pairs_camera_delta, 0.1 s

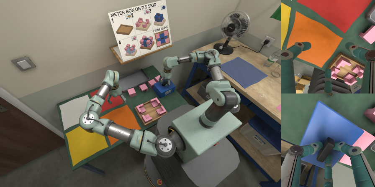R 210 -91 1168, 0 59 81, -50 -70 51, 23, tips 0 -23 146, 14 9 147, -16 10 146. L -168 44 976, 1 59 81, 1 -81 59, 89, tips 0 53 146, 46 -26 147, -45 -26 147. Base. Camera 993, 0 -59 -81

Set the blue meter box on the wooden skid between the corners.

R: position x=+0 y=+0 z=+0 grip=-4 thumb thumb_x=+0 thumb_y=-1 thumb_z=+0 index index_x=-6 index_y=-4 index_z=-1 middle middle_x=+0 middle_y=+0 middle_z=+0 | L: position x=+0 y=+0 z=+0 grip=+1 thumb thumb_x=+0 thumb_y=-1 thumb_z=+0 index index_x=+0 index_y=+0 index_z=+0 middle middle_x=+1 middle_y=+0 middle_z=+0 | base forward=+0 left=+0 turn_left=+0.0
